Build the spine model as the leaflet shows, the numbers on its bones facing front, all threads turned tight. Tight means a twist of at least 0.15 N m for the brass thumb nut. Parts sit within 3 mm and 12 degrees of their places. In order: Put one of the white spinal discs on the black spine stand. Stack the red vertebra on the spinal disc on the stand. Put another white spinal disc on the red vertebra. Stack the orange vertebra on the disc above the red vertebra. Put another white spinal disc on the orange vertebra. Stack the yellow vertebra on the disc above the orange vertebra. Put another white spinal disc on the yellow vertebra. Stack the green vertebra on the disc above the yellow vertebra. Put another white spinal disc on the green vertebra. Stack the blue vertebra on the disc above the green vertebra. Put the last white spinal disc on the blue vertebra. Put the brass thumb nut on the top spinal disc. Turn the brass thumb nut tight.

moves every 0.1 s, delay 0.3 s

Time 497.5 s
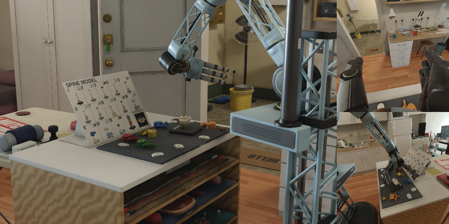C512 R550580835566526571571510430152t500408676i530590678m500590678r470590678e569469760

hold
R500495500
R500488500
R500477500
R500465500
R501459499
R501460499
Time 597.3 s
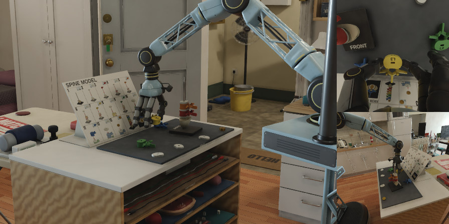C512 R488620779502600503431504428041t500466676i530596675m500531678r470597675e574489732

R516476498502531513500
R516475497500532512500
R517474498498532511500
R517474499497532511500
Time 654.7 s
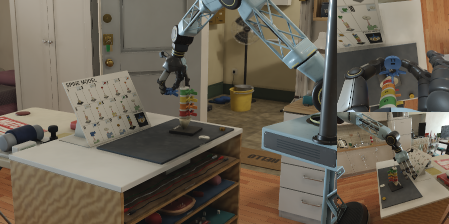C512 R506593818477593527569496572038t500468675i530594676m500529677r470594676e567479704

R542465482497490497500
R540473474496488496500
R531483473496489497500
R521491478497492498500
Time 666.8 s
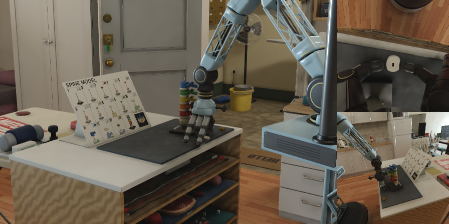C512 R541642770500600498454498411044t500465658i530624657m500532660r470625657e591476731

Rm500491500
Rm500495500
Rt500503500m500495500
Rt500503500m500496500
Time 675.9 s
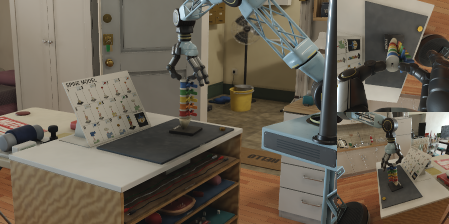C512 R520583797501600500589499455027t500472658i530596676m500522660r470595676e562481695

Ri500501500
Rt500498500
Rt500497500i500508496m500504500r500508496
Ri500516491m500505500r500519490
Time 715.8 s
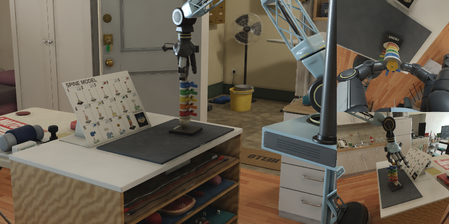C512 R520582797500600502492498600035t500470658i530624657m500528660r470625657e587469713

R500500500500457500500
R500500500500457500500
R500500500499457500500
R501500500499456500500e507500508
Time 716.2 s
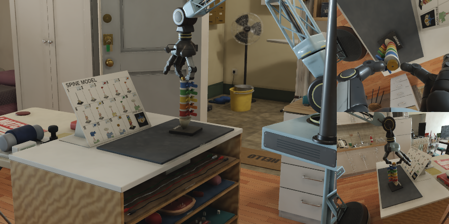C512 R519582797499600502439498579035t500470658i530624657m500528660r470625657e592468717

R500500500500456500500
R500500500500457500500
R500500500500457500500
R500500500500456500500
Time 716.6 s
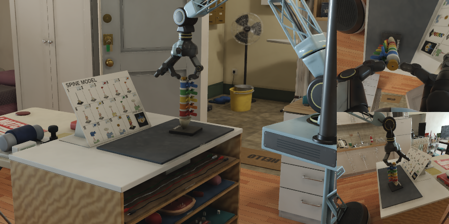C512 R519582797498600500403498523035t500470658i530624657m500528660r470625657e595468720

R500500499500456500500
R501500500500457500500
R501500501500457500500
R500500500500457500500
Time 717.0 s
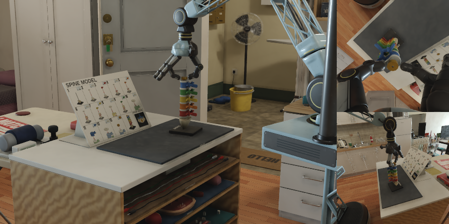C512 R519582797498600499410498457035t500470658i530624657m500528660r470625657e599468725

R500500499500457500500
R500500500500456499500
R500500501500456499500
R500500500500457500500
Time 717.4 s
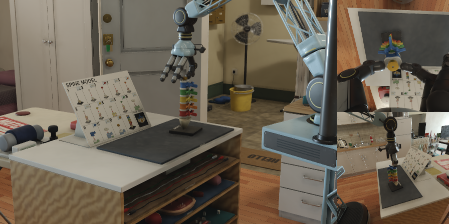C512 R519582797499600498455498411035t500470658i530624657m500528660r470625657e603469730

R500500500500457500500
R501500500499457500500t500502500m500498500
R500500500499457500500t500501500m500499500
R500500500500460500500t500502499i500497502m500496499r500498501
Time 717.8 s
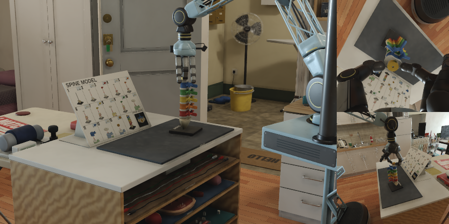C512 R519582797501600499521499402035t500470658i530624657m500528660r470625657e607471734

R500500499500474500500t500501500i500501500m500499500r500500499
R500501500500490500500t500504500m500496500r500501499
R501500501500501500500t500504500m500496500
R500500500500507500500t500506500m500496500
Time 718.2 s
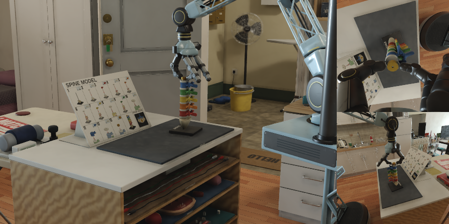C512 R519582797501600499570498428031t500471658i530623658m500525659r470623658e610473739

R500500499500516500500t500504500m500495500
R500500500500527500500t500499500m500499501
R500500499500536500500t500499499i500498502m500498499r500498502
R500500500500543500500t500501498i500494505m500495497r500495505
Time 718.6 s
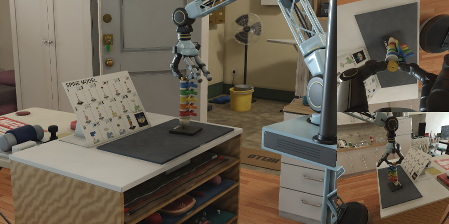C512 R519582797501600498557498418023t500476658i530625656m500522660r470625656e609472738

R499500500500545500500t500504498i500493506m500493496r500493506
R500499500501544500500i500492506r500492507
R500499500501544500500t500505498i500492506m500493497r500492506
R500499500500544500500t500504499i500492506r500492506
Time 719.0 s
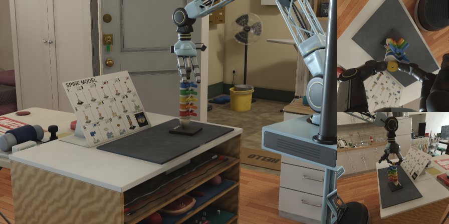C512 R519582797500600498504498400023t500475657i530620660m500521659r470621660e606471734

R500499501500543501500i500492505m500492497r500492506
R500499501500543501500i500492505r500492505
R500499501500544500500i500492505r500493504
R500500501500544500500i500492505r500497502
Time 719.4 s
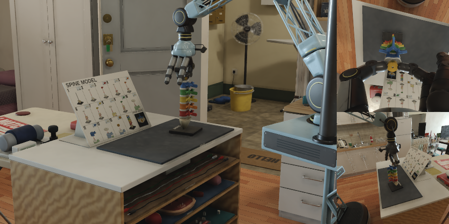C512 R519582797499600499441498419022t500476657i530611667m500521659r470612667e603469729

R500499501500543500500i500492505r500495503
R500499501500543500500i500491504r500494503
R500500501500544500500i500494503r500497502e489499488
R501499501500544500500i500495502r500498501
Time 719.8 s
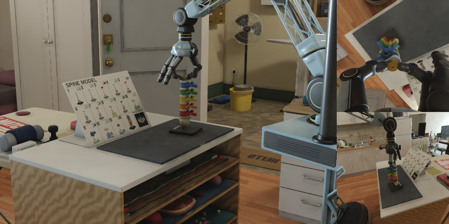C512 R519582797498600500404498473022t500476658i530602673m500521660r470606671e599468724

R501499501500544500500r500498501
R501499501500544500500r500499500
R501499500500543500500r500499500
R501500500500543500500r500498500
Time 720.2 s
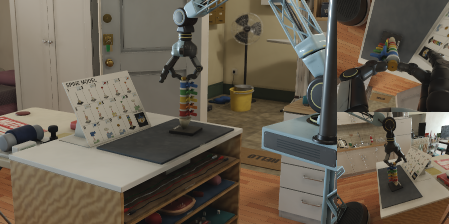C512 R519582797499600501408498539022t500476658i530595676m500520660r470601674e594468720

R501499501500544500500
R501499501500544500500r500496502
R501500500500543501500
R501499500500543501500
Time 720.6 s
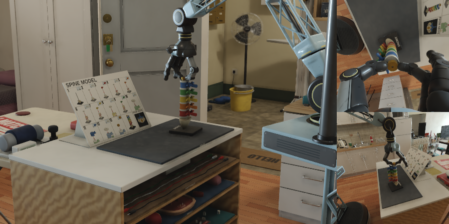C512 R519582797500600501453499588022t500476658i530595676m500520660r470598675e590468716

R501499500500544500500
R501500500500544500500
R501499500500544500500
R501499500500544500500
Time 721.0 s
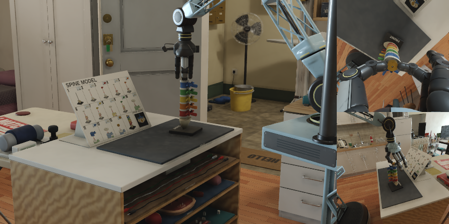C512 R519582797500600501518498598022t500475658i530595676m500520660r470596676e586469712

R501500500500543500500e486505489
R501499500500543500500
R500499500500544500500
R500499500500544500500
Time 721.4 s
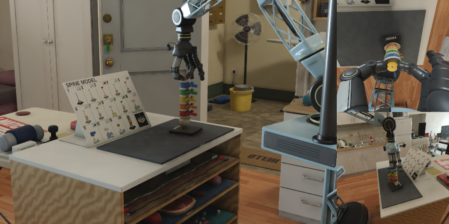C512 R520582797501600501575499566022t500475658i530595676m500520660r470596676e580471708

R500499499500544500500
R500500500500545500500
R500499500500546500500
R500499500500546499500
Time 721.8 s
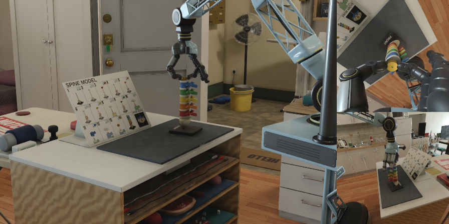C512 R520582797502600500600498504022t500475658i530595676m500520660r470596676e575473704

R500500500500545499500
R500499500500542500500m500494497r500499500
R500499500500528500500t500501499m500497499
Rt500499500m500499500r500501500
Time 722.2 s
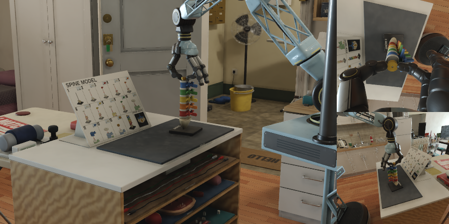C512 R520582797502600499579498439022t500475658i530595676m500520660r470596676e569476700

R500499500500501500500m500501500r500501500
Rt500499500
R500500500t500498500m500501499
Rt500497500m500502499
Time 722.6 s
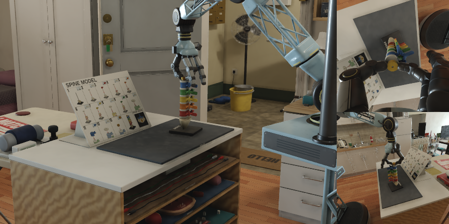C512 R520582797501600499561498421024t500474658i530595676m500521661r470596676e567478699

Rt500494500i500507497m500506499r500506497
Rt500496500i500518490m500506500r500516491
Rt500498500i500520489r500521487
Ri500518488m500502500r500520486
Ri500514490r500513490
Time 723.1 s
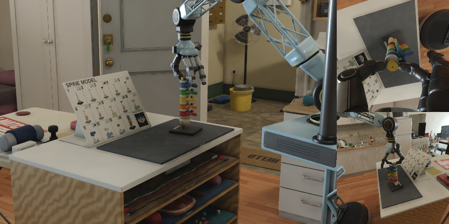C512 R520582797501600498562498421033t500470658i530601673m500527660r470601674e567478699

Ri500509492r500509493
Rr500505496
Ri500503497
Rr500501499
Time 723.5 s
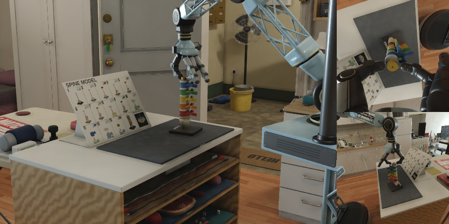C512 R520582797501600498562498421036t500470658i530621660m500528660r470622660e567478699

hold
R500500500500499500500
R500500500500489500500
R501500500500475500500
R501500501500463500500
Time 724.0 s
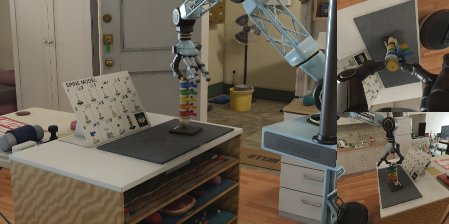C512 R520582797501600498562498422036t500470658i530624657m500528660r470624657e567478699

R501500501500457500500
R500499500500455500500
R500499500500455500500
R501500500500455500500
